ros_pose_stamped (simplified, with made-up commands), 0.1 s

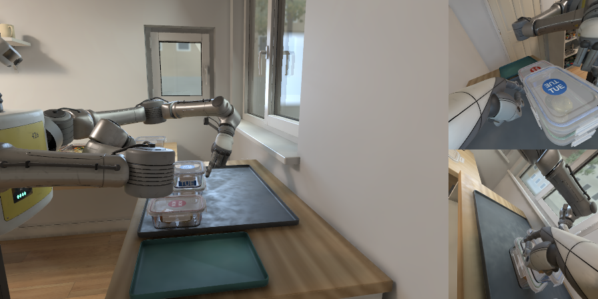R 423 210 91, 31 1 -95, 67 71 22, 0, tips 27 85 102, 27 122 130, 5 43 70, -11 40 63. L 622 248 98, -31 -1 -95, -1 100 -1, 0, tips 27 -85 102, 35 -114 132, 6 -43 70, -11 -40 63. Base. Camera 578 -747 402, 9 97 -22, 100 -9 0
right_pose: {position: {x: 0.4227, y: 0.2100, z: 0.0914}, orientation: {x: 0.374, y: 0.914, z: 0.065, w: 0.142}}
right_gripper: {position: 0.0000}
right_thumb: {thumb_x: 0.0272, thumb_y: 0.0851, thumb_z: 0.1019}
right_index: {index_x: 0.0273, index_y: 0.1219, index_z: 0.1299}
right_middle: {middle_x: 0.0054, middle_y: 0.0435, middle_z: 0.0696}
right_ring: {ring_x: -0.0106, ring_y: 0.0402, ring_z: 0.0634}
left_pose: {position: {x: 0.6225, y: 0.2483, z: 0.0977}, orientation: {x: 0.005, y: -0.987, z: 0.006, w: 0.159}}
left_gripper: {position: 0.0000}
left_thumb: {thumb_x: 0.0272, thumb_y: -0.0854, thumb_z: 0.1019}
left_index: {index_x: 0.0352, index_y: -0.1144, index_z: 0.1324}
left_middle: {middle_x: 0.0055, middle_y: -0.0432, middle_z: 0.0702}
left_ring: {ring_x: -0.0109, ring_y: -0.0405, ring_z: 0.0635}
base: {forward: 0.0000, left: 0.0000, turn_left: 0.000}

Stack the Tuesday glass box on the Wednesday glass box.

right_pose: {position: {x: 0.4167, y: 0.2120, z: 0.0912}, orientation: {x: 0.378, y: 0.913, z: 0.063, w: 0.141}}
right_thumb: {thumb_x: 0.0272, thumb_y: 0.0858, thumb_z: 0.1017}
right_index: {index_x: 0.0248, index_y: 0.1176, index_z: 0.1321}
right_middle: {middle_x: 0.0055, middle_y: 0.0432, middle_z: 0.0687}
right_ring: {ring_x: -0.0104, ring_y: 0.0404, ring_z: 0.0638}
left_pose: {position: {x: 0.6287, y: 0.2456, z: 0.0980}, orientation: {x: 0.002, y: -0.988, z: 0.004, w: 0.157}}
left_thumb: {thumb_x: 0.0275, thumb_y: -0.0853, thumb_z: 0.1020}
left_index: {index_x: 0.0346, index_y: -0.1145, index_z: 0.1329}
left_middle: {middle_x: 0.0063, middle_y: -0.0428, middle_z: 0.0690}
left_ring: {ring_x: -0.0109, ring_y: -0.0405, ring_z: 0.0634}
